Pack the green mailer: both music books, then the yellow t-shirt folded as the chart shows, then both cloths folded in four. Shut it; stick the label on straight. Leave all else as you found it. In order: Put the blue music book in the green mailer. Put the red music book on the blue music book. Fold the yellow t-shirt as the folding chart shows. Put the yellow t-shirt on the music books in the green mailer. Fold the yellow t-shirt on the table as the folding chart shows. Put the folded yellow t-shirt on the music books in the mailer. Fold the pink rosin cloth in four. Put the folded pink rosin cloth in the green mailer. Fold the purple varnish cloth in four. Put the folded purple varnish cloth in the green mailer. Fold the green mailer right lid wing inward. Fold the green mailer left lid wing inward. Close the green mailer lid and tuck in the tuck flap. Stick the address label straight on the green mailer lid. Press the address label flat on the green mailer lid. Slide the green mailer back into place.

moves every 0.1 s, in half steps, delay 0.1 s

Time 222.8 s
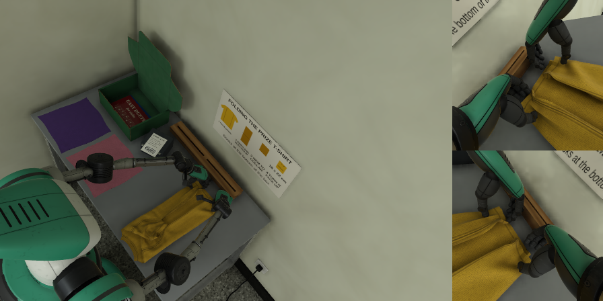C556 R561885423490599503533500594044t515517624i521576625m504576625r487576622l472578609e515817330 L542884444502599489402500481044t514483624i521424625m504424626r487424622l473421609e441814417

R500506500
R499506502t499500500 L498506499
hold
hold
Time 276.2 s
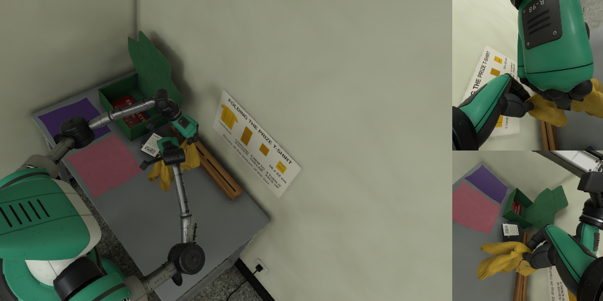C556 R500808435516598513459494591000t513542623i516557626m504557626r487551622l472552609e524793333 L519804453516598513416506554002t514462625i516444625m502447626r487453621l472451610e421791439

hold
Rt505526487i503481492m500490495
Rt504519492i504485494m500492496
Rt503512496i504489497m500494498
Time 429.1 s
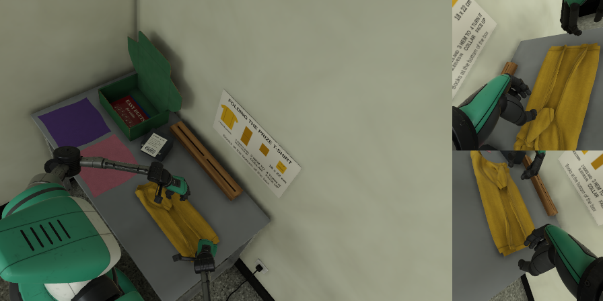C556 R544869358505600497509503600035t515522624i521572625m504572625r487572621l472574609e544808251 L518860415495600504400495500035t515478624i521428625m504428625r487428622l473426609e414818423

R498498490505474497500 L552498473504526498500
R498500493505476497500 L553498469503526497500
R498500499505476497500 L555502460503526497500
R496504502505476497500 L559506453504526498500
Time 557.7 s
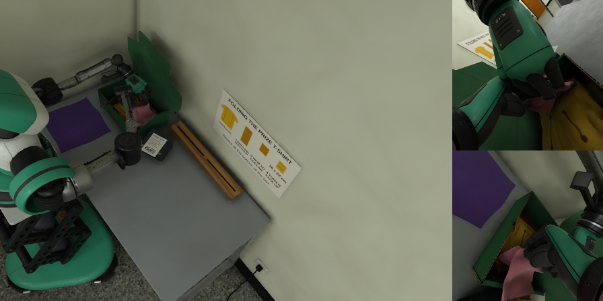C556 R450856523535594499448520583000t514548621i519559626m504556624r488552622l473554609e466788425 L466854538535594497435527571000t514452621i518440627m504445625r487450621l473447609e370825509

hold
hold
hold
hold
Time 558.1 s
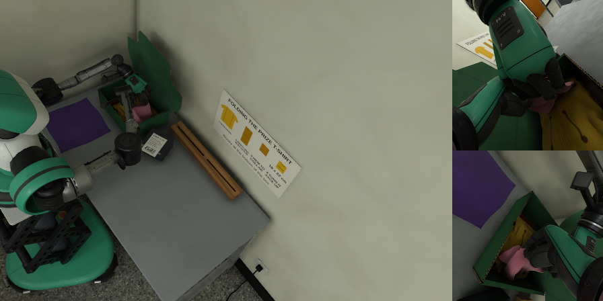C556 R450856523535594499448520583000t514548621i519559626m504556624r488552622l473554609e466788425 L466854538535594497435527571000t514452621i518440627m504445625r487450621l473447609e370825509

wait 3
R495504506500498500500 L495504506
R490508512502498501500 L490508512502500501500
R484512518 L483512520
R481514523504500501500 L480516520502500501500
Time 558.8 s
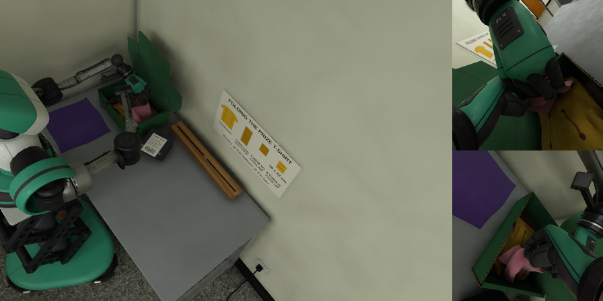C556 R449857525534594500447520583000t514548621i519559626m504556624r488552622l473554609e464790427 L464855540535594497434526571000t514452621i518440627m504445625r487450621l473447609e369825510

R481518523504498501500 L479518522
R479520522503498503500e477530512 L478522523502500501500
R481524523505498504500e475542511 L479524524502498501500
R481530523506498502500e474542509 L481528523502498501500
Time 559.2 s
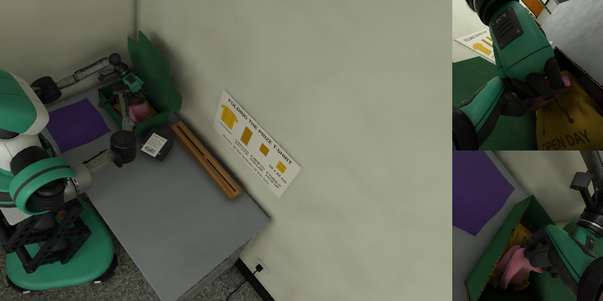C556 R444861531532595502446516583000t514548621i519559626m504556624r488552622l473554609e459795430 L459860545534594499434525571000t514452621i518440627m504445625r487450621l473447609e367824511

R482532521506498502500e474534509 L481530523502500504500
R482530521506498502500 L481530523
R480528520506498505500 L483528520502500501500
R483528517505498504500 L484528518502498501500
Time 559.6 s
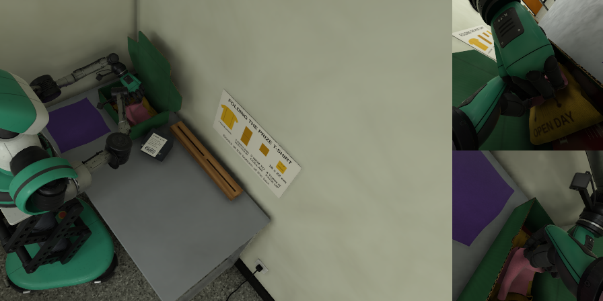C556 R440868535530595506445512583000t514548621i519559626m504556624r488552622l473554609e453801432 L456866550532595499433523571000t514452621i518440627m504445625r487450621l473447609e367823512

R487522515506498502500 L486520517503498503500
R490518512 L488516514
R495510506
hold
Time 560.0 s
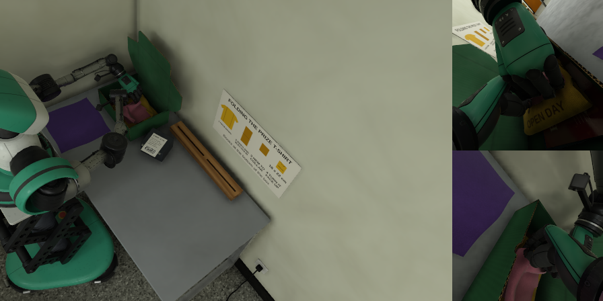C556 R438872538529595509444509582000t514548621i519559626m504556624r488552622l473554609e450804434 L453870552531595501432522570000t514452621i518440627m504445625r487450621l473447609e367822512

L498500499
hold
hold
hold
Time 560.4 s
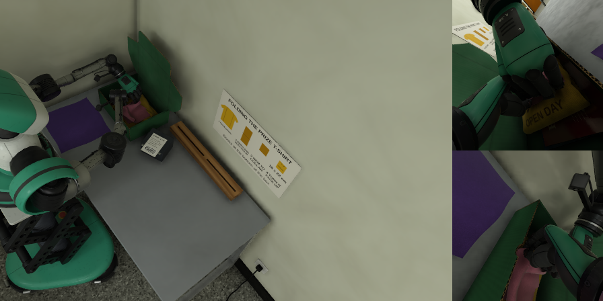C556 R438872538529595509444509582000t514548621i519559626m504556624r488552622l473554609e450804434 L453870552531595501432522570000t514452621i518440627m504445625r487450621l473447609e367823512

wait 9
R499500502 L500500500t505477487
Rt503513494i501485494m500495498r500502500l500502500 L499500502t504486493i502518494m500505498r500498500l500498500
R497500503t501496501i501495498m500501500r500506500l500506500 L499500502t502503500i502507497m500498500r500493500l500495500
R499502502t500488504i501499500m500503501r500507500 L497502503t501511503i502503499m500497501r500493500l499493500
R497502503t500481503i499504499m500508500r500508500l500509500 L497502503t500517503i499496499m500491500r500489500l500493500
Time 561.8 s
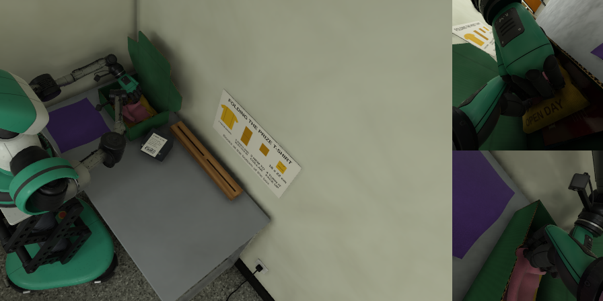C556 R438872538529595509444509582000t515547621i521559626m504556625r488555621l473557609e449804434 L453870553531595501432522570000t515455622i521441626m504444625r487446621l473444609e367822512

Rt500485503i500502500m500504501r500503500l500504500 L497500503t500512502i500498499m500496500r500496500
R496496502t500490501i500506500m500506501r500506500l500507500 L499496502t500511501i500493500m500494500r500493500l500493500
R497492500502500501500t500498500i500502500m500502500r500503500l500503500 L499492502502500501500t500502500i500498500m500499500r500498500l500496500
R500484500t500497500i500504500m500504500r500506500l500505500 L500484500503500503500t500503500i500495500m500496500r500495500l500494500
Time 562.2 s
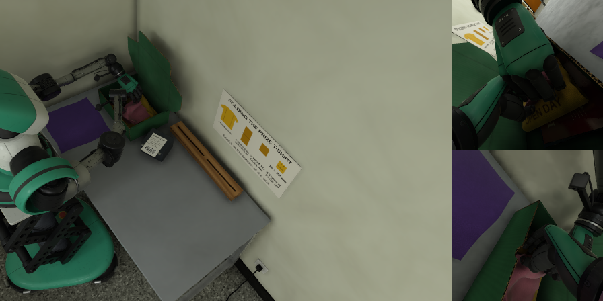C556 R437872539529595509444509582018t515529625i521563625m504563626r488562621l473565609e448804435 L453870553531595501432522570018t515470625i521438625m504437625r487437621l473436609e367822513

R501476498502498501500t500499500i500501500m500501500r500502500l500501500 L501478498505498504500t500501500i500498500m500498500r500498500l500497500
R501468498503498503500t500497500i500503500m500503500r500503500l500503500 L503468497506498505500t500503500i500496500m500496500r500496500l500496500
R504460495502500504500 L507460495506498505500i500498500r500498500
R506450492500500506500t500497500i500503500m500503500r500503500l500503500 L511448493506498505500t500503500i500497500m500497500r500497500l500497500
